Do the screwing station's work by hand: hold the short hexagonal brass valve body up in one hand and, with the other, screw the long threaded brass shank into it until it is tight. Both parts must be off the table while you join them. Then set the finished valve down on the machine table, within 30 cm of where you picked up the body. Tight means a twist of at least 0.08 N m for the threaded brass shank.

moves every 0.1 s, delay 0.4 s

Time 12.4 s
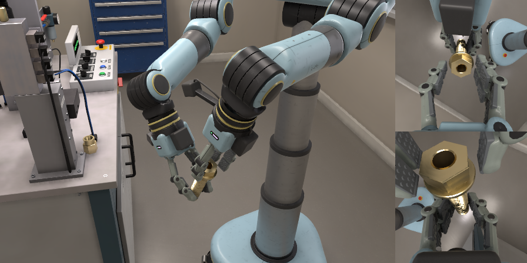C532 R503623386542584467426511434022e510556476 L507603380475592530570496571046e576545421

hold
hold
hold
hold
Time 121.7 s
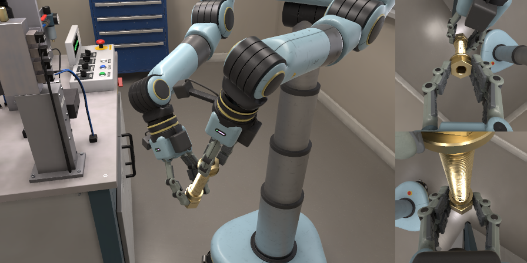C532 R500628389538585464430502429036e510560479 L507600381476593529564493576032e576546422

L501499501487550515500
L501499501487550515500
L501499501488550515500
L501499501488550515500
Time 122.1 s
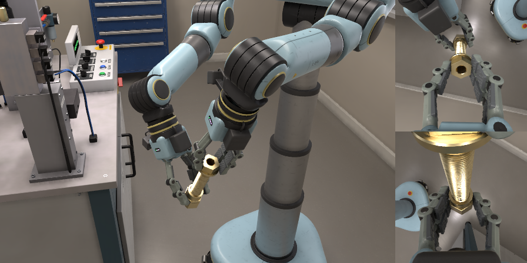C532 R500628389539585464430502429036e510560479 L507600381475592529597522511032e576546422

L501499501488550516500
L501499501487550516500
L501499502487550516500
L500499502488550516500
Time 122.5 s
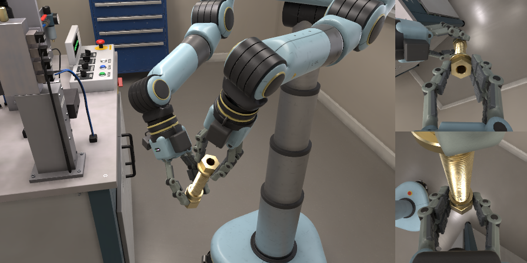C532 R500628389538585464430502429036e510560480 L507600381476592529570538439032e576546422

L500499502488550516500
L500499501488550516500
L501499501488550515500
L501499502488550515500
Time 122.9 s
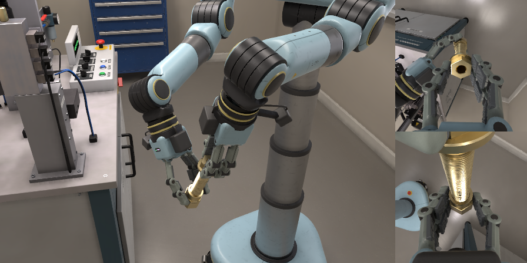C532 R500628389538585464430502429036e511560480 L507601381476593529500530404032e576546422

L501499502488550515500
L501499502488550515500
L501499502488550515500
L501500501488550515500
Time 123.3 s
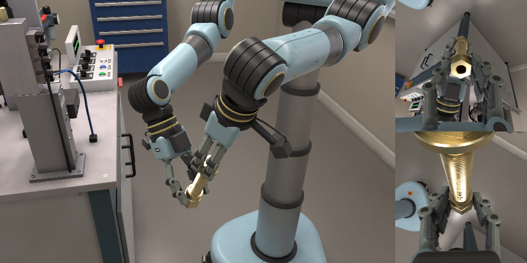C532 R500628389539585464430502429036e510560479 L507601380475593529430503429032e576546422

L501500501488550515500
L501499501488547514500
L501499501492529509500
L501499502498511503500
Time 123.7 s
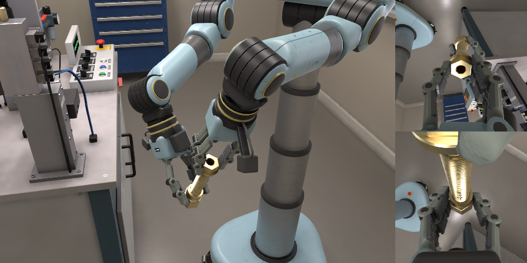C532 R500628389539585464430502429036e510560480 L507601381475592529403475497032e576546422

hold
hold
L501499501501500500513
hold
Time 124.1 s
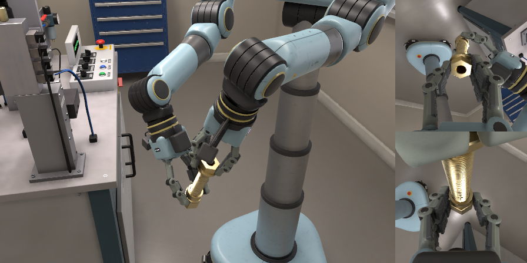C532 R500628389539585464430502429036e511560480 L507601381475592529416465542032e576546422

L501499501500500500500
L500499500
L500499501501496499500
L500499500505479493500
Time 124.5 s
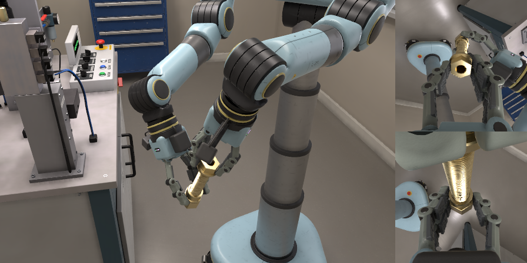C532 R500628389538585464430502429036e510560480 L507601381476592530416464542045e576546422

L501499500510461487500
L501499501513452485500
L501499501513451485500
L500500501513451484500
